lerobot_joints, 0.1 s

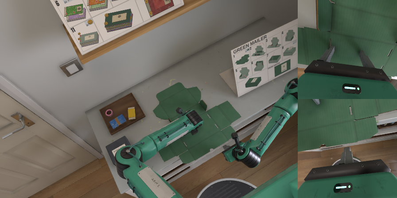R joints 55 29 -118 124 8 -88 114, 360 -92 -6, 52 0 -85, 0 -100 0, 0. L joints 72 19 -108 93 62 -67 85, 534 26 16, 13 0 -99, 0 -100 0, 83. Torso joints 731. Base. Camera 181 282 1186, 48 -12 -87, -47 -87 -14
{"right_j1.pos": 55.3, "right_j2.pos": 29.3, "right_j3.pos": -118.2, "right_j4.pos": 123.9, "right_j5.pos": 8.1, "right_j6.pos": -87.5, "right_j7.pos": 114.1, "right_grip.pos": 0, "left_j1.pos": 72.3, "left_j2.pos": 18.5, "left_j3.pos": -108.3, "left_j4.pos": 93.2, "left_j5.pos": 62.3, "left_j6.pos": -67.2, "left_j7.pos": 84.6, "left_grip.pos": 76, "t1.pos": 730.8, "forward.pos": 0.0, "left.pos": 0.0, "turn_left.pos": 0.0}

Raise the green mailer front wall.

{"right_j1.pos": 55.5, "right_j2.pos": 29.5, "right_j3.pos": -118.1, "right_j4.pos": 123.9, "right_j5.pos": 8.3, "right_j6.pos": -87.2, "right_j7.pos": 114.0, "right_grip.pos": 0, "left_j1.pos": 71.7, "left_j2.pos": 18.1, "left_j3.pos": -108.8, "left_j4.pos": 92.3, "left_j5.pos": 61.8, "left_j6.pos": -66.9, "left_j7.pos": 84.5, "left_grip.pos": 77, "t1.pos": 730.0, "forward.pos": 0.0, "left.pos": 0.2, "turn_left.pos": 0.0}
